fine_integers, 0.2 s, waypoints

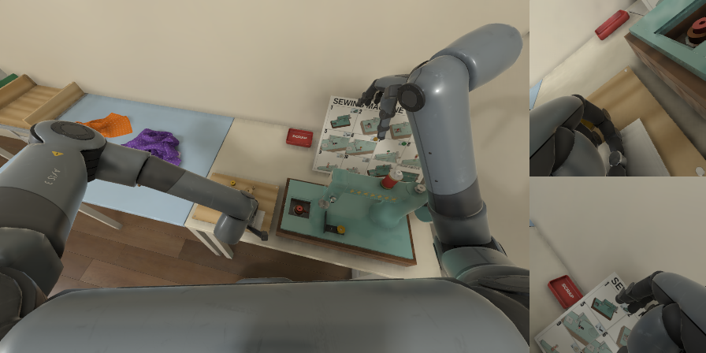R 506 -288 362, 3 -5 -100, 100 6 3, 96, tips 17 -13 122, 29 106 123, 6 107 125, -18 107 121. L 382 40 9, 0 -1 -100, -98 22 0, 3, tips 17 -31 107, 25 -56 108, 6 -45 63, -14 -42 57. Base. Camera 120 -3 696, 54 -1 -84, -3 -100 0
50634,-28807,36164,21175,22389,-192,9600,1698,-1273,12194,2906,10599,12348,560,10701,12461,-1797,10680,12108,38177,4030,912,19608,-24452,60,262,1670,-3134,10676,2477,-5602,10821,560,-4492,6315,-1350,-4234,5686,0,0,0

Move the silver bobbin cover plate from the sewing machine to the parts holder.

50625,-28742,36207,21173,22390,-194,9600,1682,-1267,12195,2905,10594,12350,560,10697,12462,-1797,10676,12109,38145,4140,698,19620,-24448,13,0,1723,-3238,10678,2478,-5558,10776,560,-4494,6306,-1334,-4198,5714,-15,0,2
